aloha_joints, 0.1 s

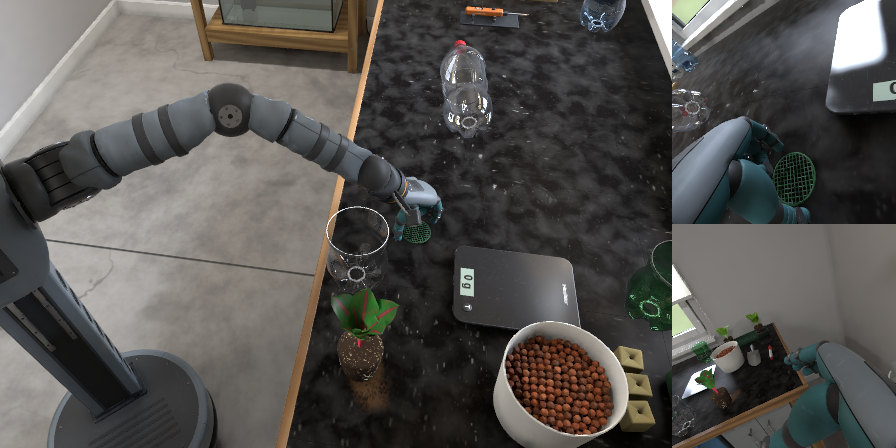R joints 67 46 -15 118 -87 80 -109, 394 -71 357, -10 84 -54, 98 17 9, 96, tips 15 -12 123, 21 106 124, 4 106 125, -13 107 122, -28 104 102. L joints -44 113 -19 56 -71 31 -113, 308 713 14, 0 0 -100, -11 -99 0, 49, tips 15 -3 125, 15 -90 125, 6 -43 74, -10 -40 66, -21 -39 60. Torso joints 699. Camera 767 203 849, -52 36 -78, 58 81 -2
[-0.761, 1.969, -0.333, 0.971, -1.244, 0.540, -1.975, 0.51, 0.015, -0.003, 0.125, 0.015, -0.090, 0.125, 0.006, -0.043, 0.074, -0.010, -0.040, 0.066, -0.021, -0.039, 0.060, 1.166, 0.808, -0.267, 2.053, -1.512, 1.399, -1.901, 1.00, 0.015, -0.012, 0.123, 0.021, 0.106, 0.124, 0.004, 0.106, 0.125, -0.013, 0.107, 0.122, -0.028, 0.104, 0.102, 0.699]

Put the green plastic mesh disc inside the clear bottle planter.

[-0.777, 1.965, -0.318, 0.965, -1.242, 0.541, -1.979, 0.50, 0.015, -0.003, 0.125, 0.015, -0.088, 0.125, 0.006, -0.043, 0.074, -0.010, -0.040, 0.066, -0.021, -0.039, 0.060, 1.169, 0.805, -0.272, 2.051, -1.515, 1.399, -1.900, 1.00, 0.015, -0.012, 0.123, 0.021, 0.106, 0.124, 0.004, 0.106, 0.125, -0.013, 0.107, 0.122, -0.028, 0.104, 0.102, 0.699]
